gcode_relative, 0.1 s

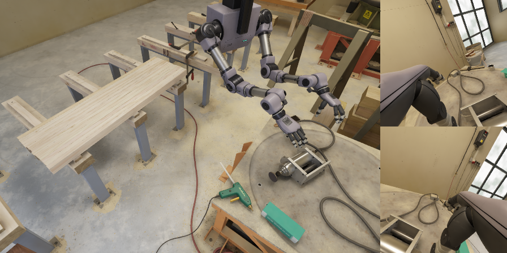R 746 -124 326, 30 27 -91, 95 -1 31, 96, tips 15 -12 123, 26 105 124, 5 106 125, -16 106 122, -40 102 103. L 740 144 327, 37 -21 -90, -93 -6 -37, 96, tips 15 12 123, 26 -105 124, 5 -106 125, -16 -106 122, -40 -102 103. Base. Camera 1093 -939 1153, -59 34 -73, 50 87 0

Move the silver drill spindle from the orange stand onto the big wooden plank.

T1 G91 G1 X0.0 Y0.1 Z-9.2
T2 G91 G1 X0.0 Y-0.1 Z-10.1
